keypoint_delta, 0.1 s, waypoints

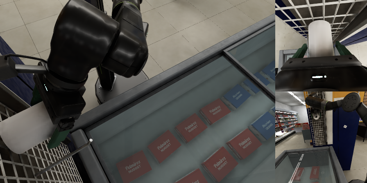R -182 358 123, -50 80 -33, -55 0 84, 100. Camera 919, 4 87 49, 100 -4 0

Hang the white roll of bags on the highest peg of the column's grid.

R509490505499500500500500501
